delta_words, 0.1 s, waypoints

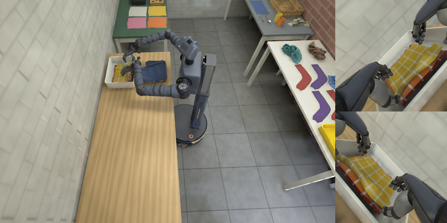R -413 1313 1450, -14 99 -4, -94 -14 -31, 56, tips 15 11 124, 21 83 125, 4 83 125, -13 83 122, -27 84 109. L -404 1312 1258, -14 99 3, 96 14 -23, 57, tips 15 -11 124, 21 -83 125, 4 -83 125, -12 -83 121, -27 -84 109. Base. Camera 1423, -1 85 53, 100 1 0

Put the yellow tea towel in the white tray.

R left 2 up 2 near 1 tipaway 2 ccw 5 open 1t500500500i500500500m500500500r500500500l500502500 L left 1 up 3 away 2 tipnear 2 cw 5 open 1t500500500i500500500m500500500r500500500l500499500 B500500499
